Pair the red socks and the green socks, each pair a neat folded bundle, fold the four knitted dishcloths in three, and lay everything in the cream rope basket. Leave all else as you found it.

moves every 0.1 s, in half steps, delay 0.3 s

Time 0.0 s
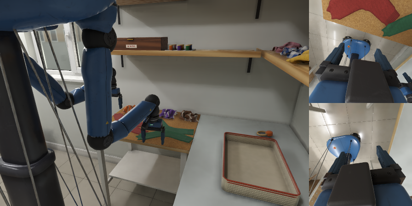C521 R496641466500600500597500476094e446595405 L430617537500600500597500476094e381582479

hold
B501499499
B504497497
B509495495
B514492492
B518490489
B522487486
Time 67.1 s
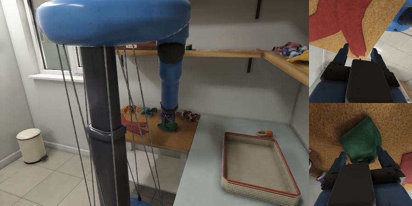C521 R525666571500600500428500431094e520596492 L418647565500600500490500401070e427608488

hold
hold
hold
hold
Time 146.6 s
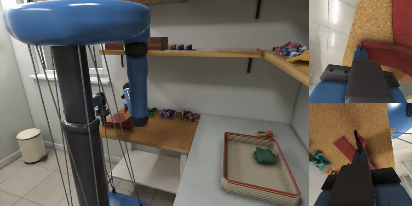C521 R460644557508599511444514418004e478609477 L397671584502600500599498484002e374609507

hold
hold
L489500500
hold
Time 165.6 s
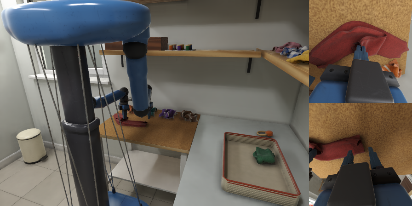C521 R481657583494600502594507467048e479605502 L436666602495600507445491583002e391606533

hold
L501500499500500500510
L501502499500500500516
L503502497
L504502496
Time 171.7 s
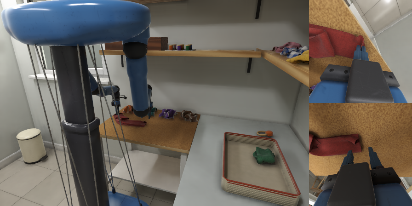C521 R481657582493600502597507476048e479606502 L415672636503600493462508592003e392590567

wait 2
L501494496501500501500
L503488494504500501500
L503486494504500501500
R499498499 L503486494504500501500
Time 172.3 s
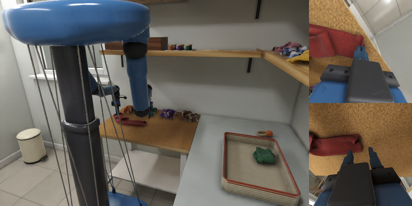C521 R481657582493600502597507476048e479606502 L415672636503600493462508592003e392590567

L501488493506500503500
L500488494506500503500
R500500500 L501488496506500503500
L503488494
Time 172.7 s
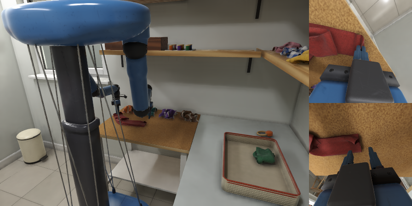C521 R481657582493600502597507476048e479606502 L415669635502600496462505593003e391593563

L503492497501500501500
hold
L500500500
hold
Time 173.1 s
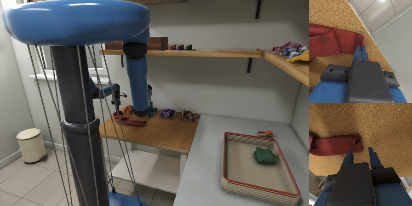C521 R481657582493600502597507476048e479606502 L416667634500600500462501593003e391596559

L500498497
L503486491
L504474484
L505470480
L507472479
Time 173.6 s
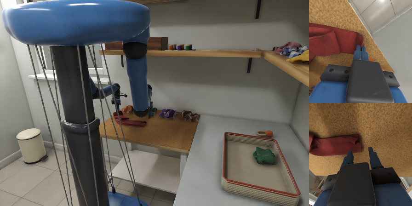C521 R481657582493600502597507476048e479606502 L416666633500600500462500593003e391596558

L509474479500500500500
L511476477
L512480473501498501500
L515482470504494501500
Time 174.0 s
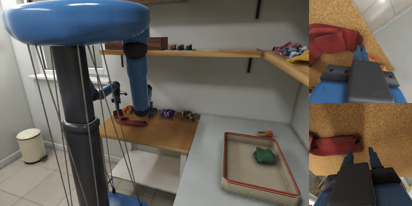C521 R481657582493600502597507476048e479606502 L417660630500600500462500593003e390598554

L516484466504494501500
L519484466503494503500
L520488467503494503500
L519494468504494501500
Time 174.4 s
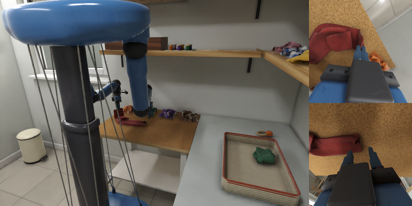C521 R481657582493600502597507476048e479606502 L420656624499600502461498592003e390601548

L520498470506494503500
L522504471509494505500
L522508474510494504500
L522510474510494504500
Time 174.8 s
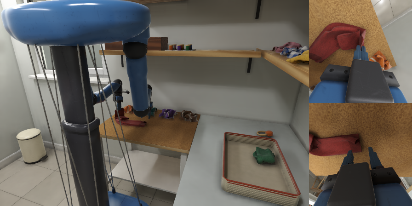C521 R481657582493600502597507476048e479606502 L424653616498600505457495590003e390603542

L521514475509494505500
L518516478509494505500
L518516481510494504500
L517518483509494503500
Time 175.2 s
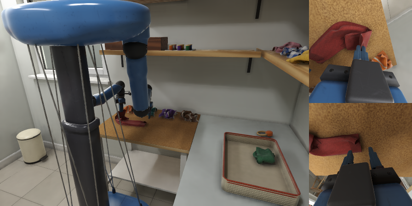C521 R481657582493600502597507476048e479606502 L429655610494599511453487587003e390605536

L514522485507494504500
L512526487509494505500
L511528488509494505500
L511526491507494504500
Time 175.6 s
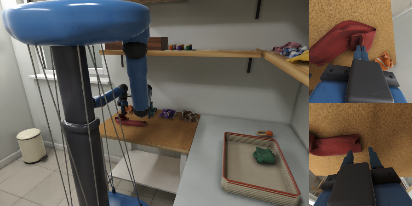C521 R481657582493600502597507476048e479606502 L433658606490598518449480584003e390606532

L507516496
hold
hold
hold
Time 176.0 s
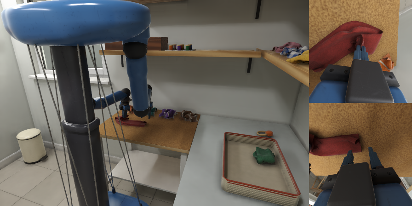C521 R481657582493600502597507476048e479606502 L435664603485596522446473580003e391606530

L501502499500500500510
L503504497501498501515
L504504496
L504502496500500500500
L507502493
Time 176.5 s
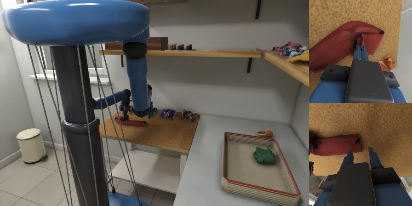C521 R481657582493600502597507476048e479606502 L436665603485596523446473580003e391606530

L510502490
L512502487
L515500484
L517500485
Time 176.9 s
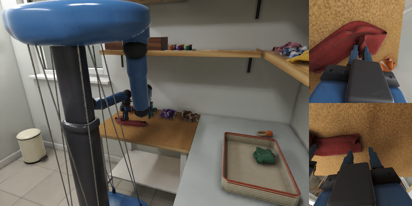C521 R481657582493600502597507476048e479606502 L437666602485596523446472579018e391606530

L515500487500500500503
L511500488
L508500491499500499505
L503492497494502497500
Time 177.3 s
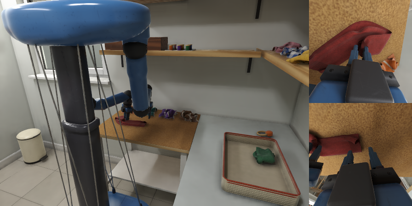C521 R481657582493600502597507476048e479606502 L440666599484596523446472579018e392606530

L499484501491504495504
L497476503490506493500
L494470503490504493503
L493468504490504493500
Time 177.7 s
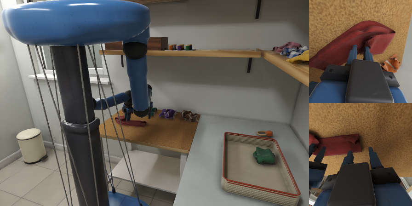C521 R481657582493600502597507476048e479606502 L442666597485597521446474580023e393606530

L492472506490506493504
R500500500 L490476507491514497500
L487480507494524500504
R499502501 L485482510496530499500
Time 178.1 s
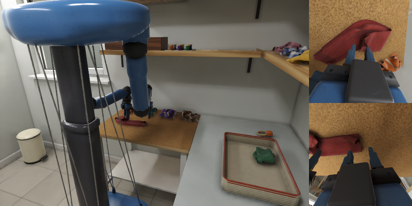C521 R481657582493600502597507476048e479606502 L441660598491599514448483584030e392606531

R497504500 L479484513494530500505
R497504500500500503500 L476484516494528500500
R497504500 L474484519494528500504
R499506501 L471484522494528500500
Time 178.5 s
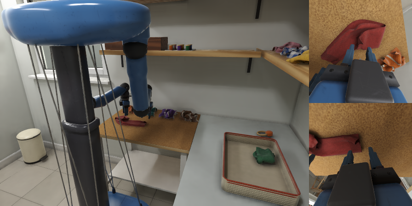C521 R481657582493600502597507476048e479606502 L438655600495599511462488592038e391606532

R496508502 L467486526496528499504
R496508502501500501500 L464486529496528499500
R496506502 L461488529494528500505
R496508502 L457490531494530500500
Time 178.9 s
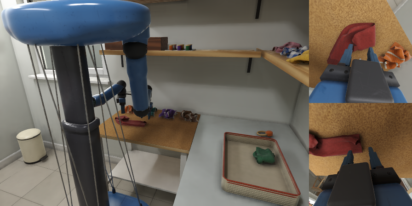C521 R480658582492600502597509476048e479605502 L432652604497600507483493598047e390605534

R496508502500500503500 L456490532494530500504
R496508502 L456492535494528500500
R496508502 L457494534496526499500
L472496521497516500500
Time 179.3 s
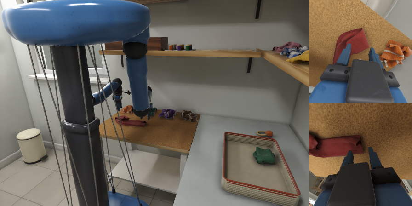C521 R479660583491600503597509476048e479606502 L424649611499600504506496600056e389605538

L490498507
hold
hold
hold
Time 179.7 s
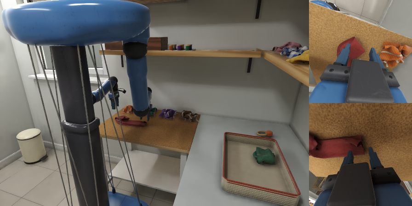C521 R479662583490599502597510476048e479605502 L415648618500600500524500597060e387603544

R500500500
R494510500 L491500497500506500500
R486526500500500497500 L481498493500518500500
R484532499498500496500 L474496492500528500500
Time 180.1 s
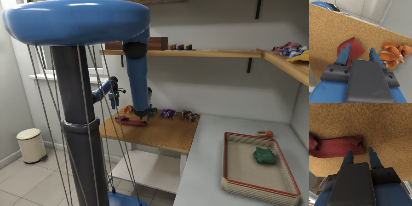C521 R479662583490599502597511476048e479605502 L415648618500600500524500597060e387603544

R487530499498500496500 L472496492500530500500
R492526500 L472498492500528500500
R496524499500500497500 L470498491500528500500
R500518500 L472496492500530500500
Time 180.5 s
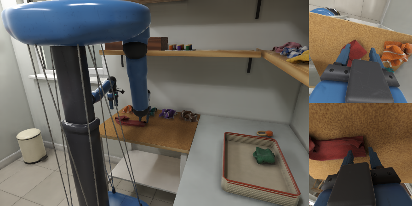C521 R477666583491600502597509476048e479605502 L412648617500600500533500594060e386604542

R500514500 L472496492500530500500
R499508501501500501496 L473498491500528500500
R496504499 L473498491499528501500
R496502499500500503490 L472498492499528501500
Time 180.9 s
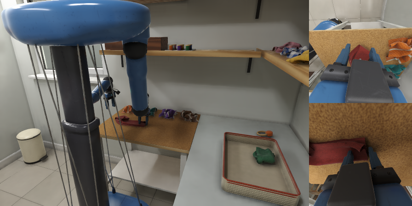C521 R475672583494600501597507476048e478605503 L405647615500600501556500583060e383605539

R494502500 L472498492500528500500
R494502500500500503492 L472498492500528500500
R493502502 L472496492500530500500
R494502500500500503495 L472496492500530500500
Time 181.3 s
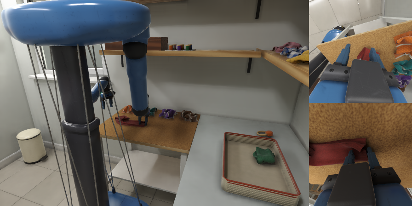C521 R475672583492600502597508476038e478605503 L399646613500600500573500569060e382606537

R494502500502500504500 L473498494499528501500
R496504499502500504493 L473498494499528501500
R494502500500500506500 L472498492500528500500
R494502500500500506494 L470498491500528500500
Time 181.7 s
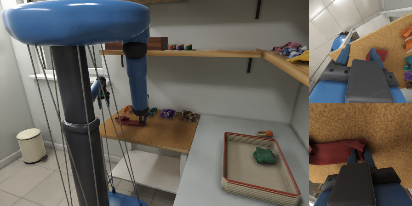C521 R473672584490599503597510476026e478605503 L393646611500600500586499550060e380606534

R494502500502500507500 L472498492500528500500
R494504500502500510493 L472498492500530500500
R494504500503500514493 L473498491500530500500
R496504499503500511500 L473496494500528500500
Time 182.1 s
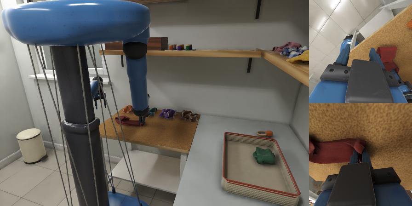C521 R472672584487599503596514477015e478605503 L387646610500600500594500533060e378607532

L473496494499528501500
L472498492499528501500
R499502499499500501500 L472498492500528500500
L472498492500528500500
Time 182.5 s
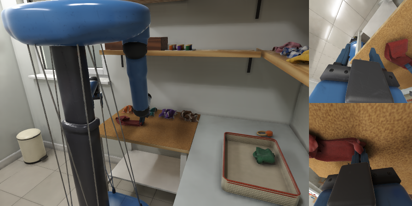C521 R471672584478597506595523477008e479605502 L380645608501600500600499508060e377607531

R499500499 L472498492500528500500
R499498499 L479498493500522500500
L491498497
hold
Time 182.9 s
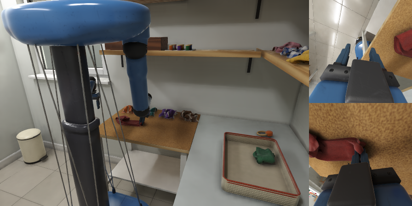C521 R471672584477597506594524477008e479605502 L374644606500600500599500486060e376608529

hold
L500500500
R499498499
R496492502500502500500
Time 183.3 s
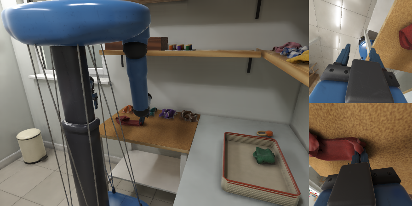C521 R471672584477597506594523477008e479606502 L371644605500600500597500476060e375608529

R494486503
R494484503500502500500
R496484502500502500500 L500500500500502500500
R496484502499502499500
R496486502499504499500
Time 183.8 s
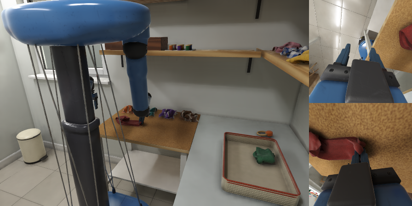C521 R470670584477597506594523476008e479606502 L371644605500600500597500477060e375608529

R494486503
R494488500
hold
hold
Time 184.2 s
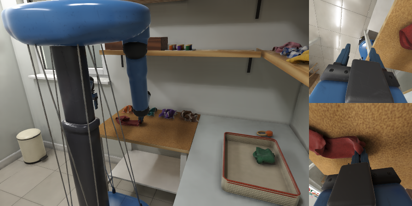C521 R469667585478597506594523474008e479605502 L371644605500600500597500476060e375608529

hold
R490482504500506497500
R479464508498510493500
R473460508497512492500
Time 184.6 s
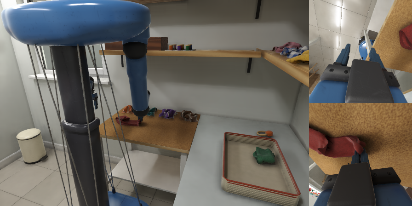C521 R469665585478597506594523474008e478605502 L371644605500600500597500476060e375608529

R473464508498512493500
R473470511498510493500
R472474512496510493500
R469478512496512493500
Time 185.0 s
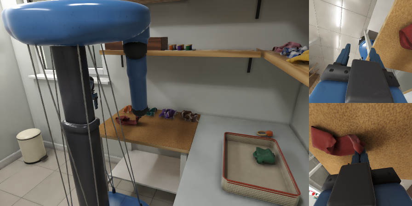C521 R464658587483598506592518466008e477605503 L371644605500600500597500476060e375608529

R469484512496512493500
R466490515496514493500
R464492518496516493500
R462492519497518492500
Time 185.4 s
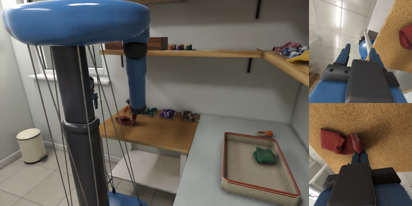C521 R458653589489599505590512458008e474604507 L371644605500600500597500476060e375608529

R461494521496518493500
R464496521496518493500
R467496521496518493500
R471500519497514494500
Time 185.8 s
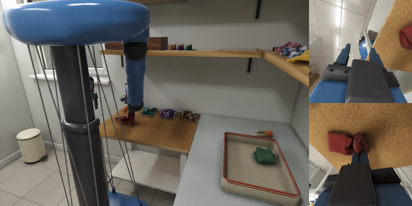C521 R450651593496600502585505447007e470601513 L371644605500600500597500476060e375608529

R474506519497512497500
R475512518497510497500
R478514518497510497500
R482516516497510497500
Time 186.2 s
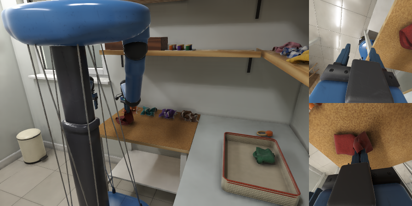C521 R442652598501600499578499437007e465597521 L371644605500600500597500476060e375608529

R483518515498510496500
R483522512500508497500
R485522513500506500500
R488524513500504500500
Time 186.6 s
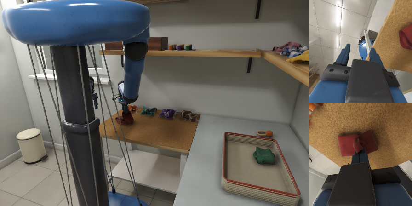C521 R438655602503600496572495431007e461592527 L371644605500600500597500476060e375608529

R488524510499504499500
R489520509499506499500
R492516509500506500504
R494512506
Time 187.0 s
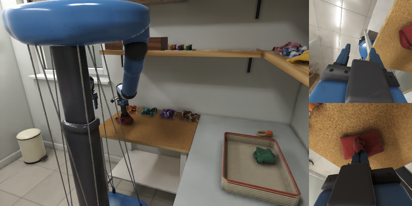C521 R435661604504600495569494428007e459588532 L371644605500600500597500476060e375608529

R497506503500500500515
R499504501
R497502503
R493500507503500503500
